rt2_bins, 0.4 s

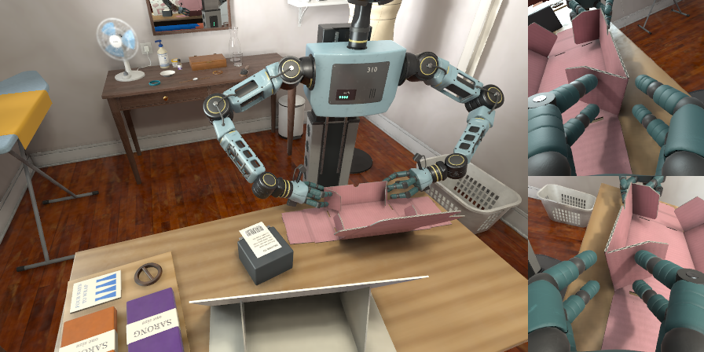R 338 -150 828, -13 91 -39, 93 24 26, 37, tips 19 -27 131, 19 27 131, -19 27 131, -19 -27 131. L 326 95 829, -4 -92 -38, -95 15 -26, 37, tips 19 27 131, 19 -26 131, -19 -27 131, -19 27 131. Base. Camera 1134 -413 1520, -80 6 -60, 9 100 -2

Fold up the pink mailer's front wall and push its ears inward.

0 129 134 128 128 128 128 191 128 132 128 128 124 128 128 124 128 128 133 128 129 122 128 128 128 128 189 128 124 128 128 131 128 128 132 128 128 124 128 128 128 128
